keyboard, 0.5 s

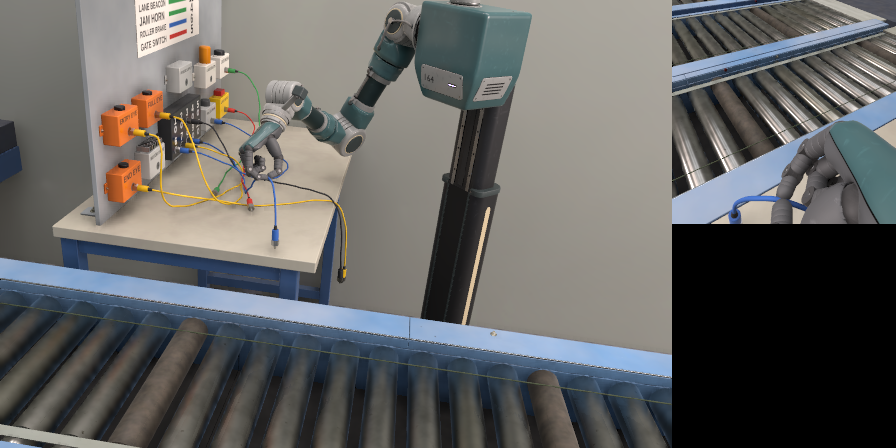R -108 496 1221, 31 83 -46, -83 1 -55, 0, tips 18 37 107, 20 52 108, 7 44 68, -10 42 60, -21 40 55. Base. Camera 1486, 4 43 90, 100 -9 0

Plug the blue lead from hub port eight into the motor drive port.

> a9 f25 w60
